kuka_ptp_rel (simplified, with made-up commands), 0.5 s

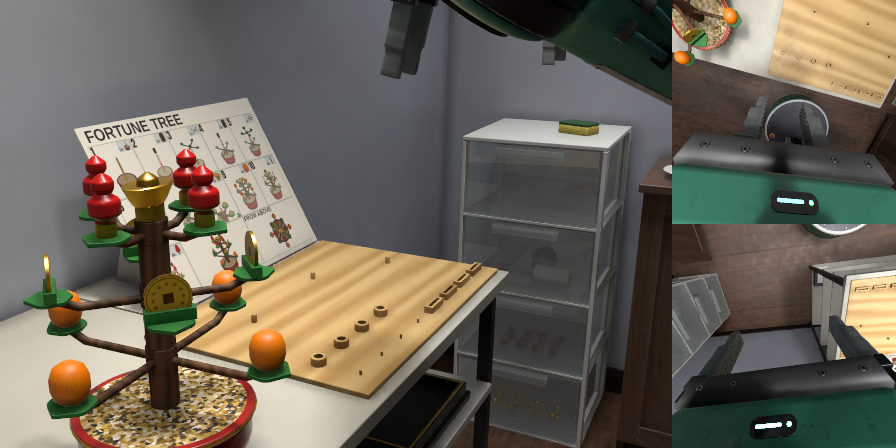R joints 155 74 -127 118 -64 106 -138, 410 -407 342, 0 0 -100, 0 100 0, 110. L joints 124 55 -89 120 -70 100 68, 462 243 372, 22 1 -98, 2 -100 0, 42. Torso joints 577. Base. Camera 184 998 431, 41 -87 -28, -91 -42 -1

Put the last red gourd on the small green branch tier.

END
